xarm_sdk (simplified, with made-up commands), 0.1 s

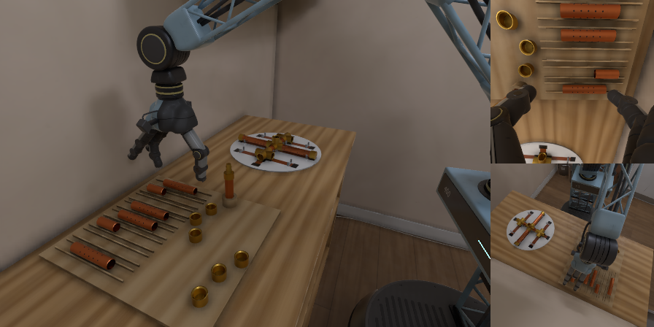R 832 102 109, 1 0 -100, 98 -19 1, 113, tips 0 -69 176, 30 125 157, 0 67 178, -30 124 158. Base. Camera 498 631 437, 25 -85 -47, -96 -29 1
arm.set_servo_cartesian([832.4, 101.7, 109.0, 179.3, -0.1, 79.0])
arm.set_gripper_position(632)
arm.move_thumb(0.0, -69.2, 176.0)
arm.move_index(30.3, 124.9, 156.8)
arm.move_middle(0.0, 67.3, 178.2)
arm.move_ring(-30.3, 123.8, 157.9)
base.move(0.0, 0.0, 0.0)

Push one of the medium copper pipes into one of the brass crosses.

arm.set_servo_cartesian([859.1, 152.6, 99.8, 179.1, -0.5, 79.9])
arm.set_gripper_position(635)
arm.move_thumb(0.0, -69.6, 175.9)
arm.move_index(30.3, 125.2, 157.0)
arm.move_middle(0.0, 67.7, 178.2)
arm.move_ring(-30.3, 125.2, 157.2)
base.move(0.1, 0.0, 0.0)
